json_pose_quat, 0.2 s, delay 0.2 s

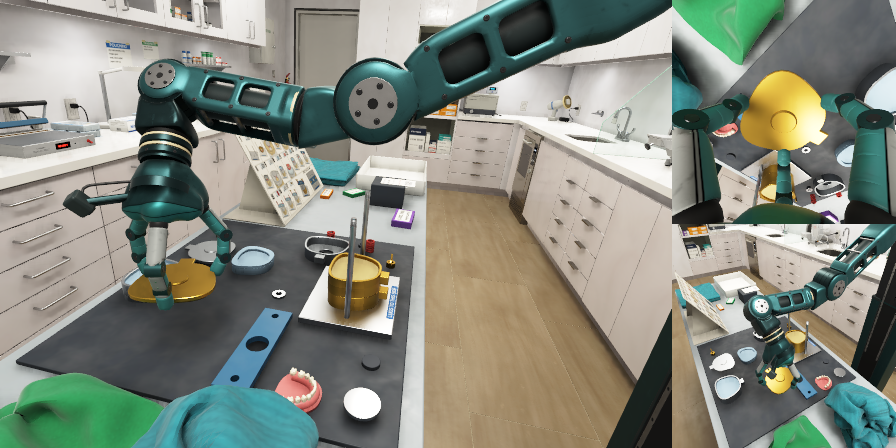R 605 134 1021, 0 0 -100, 41 -91 0, 90, tips 0 -53 152, 48 28 152, -45 26 152. Base. Camera 275 485 1287, 27 -88 -38, -95 -32 5
{"arm": {"position": [0.605, 0.134, 1.021], "rotation": [0.002, 0.977, 0.212, -0.001], "gripper": 0.090, "thumb": [0.000, -0.053, 0.152], "index": [0.048, 0.028, 0.152], "middle": [-0.045, 0.026, 0.152]}, "base": [0.000, 0.000, 0.000]}

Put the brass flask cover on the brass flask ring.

{"arm": {"position": [0.584, 0.101, 1.039], "rotation": [0.000, 0.996, 0.093, -0.004], "gripper": 0.075, "thumb": [0.000, -0.018, 0.143], "index": [0.003, 0.002, 0.136], "middle": [-0.002, 0.001, 0.135]}}
